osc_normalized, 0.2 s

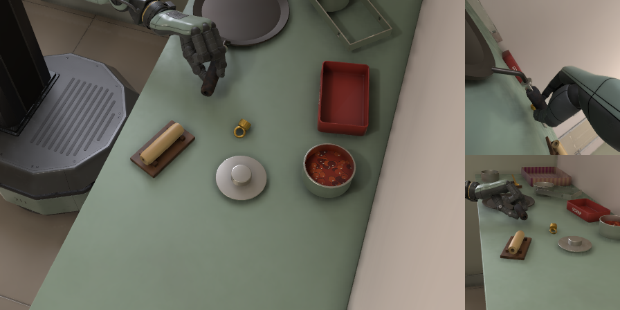R 655 -145 49, 61 -49 -62, 74 7 67, 12, tips 20 33 148, 21 74 150, 8 52 87, -13 48 77. Camera 1009 -949 1122, -19 49 -85, 93 36 0

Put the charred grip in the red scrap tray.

[0.016, -0.147, -0.002, 0.000, 0.000, 0.000, 1.00, 0.000, 0.012, -0.008, 0.007, -0.017, -0.004, 0.000, 0.001, -0.013, 0.000, 0.000, -0.013]
